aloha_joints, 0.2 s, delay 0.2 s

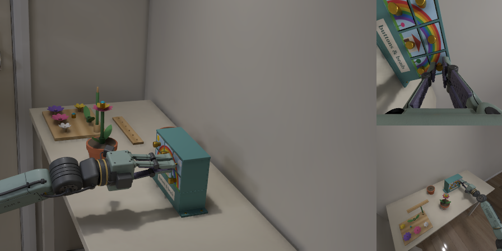R joints 75 65 -67 86 95 -23 74, 928 -279 125, 97 23 -1, 7 -25 97, 13. Torso joints 568. Base. Camera 734 -1470 746, 18 90 -39, 98 -17 8
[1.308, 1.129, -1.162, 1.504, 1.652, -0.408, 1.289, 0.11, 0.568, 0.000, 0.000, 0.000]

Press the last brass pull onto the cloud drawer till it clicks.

[1.280, 1.133, -1.155, 1.476, 1.653, -0.404, 1.282, 0.00, 0.568, 0.000, 0.000, 0.000]
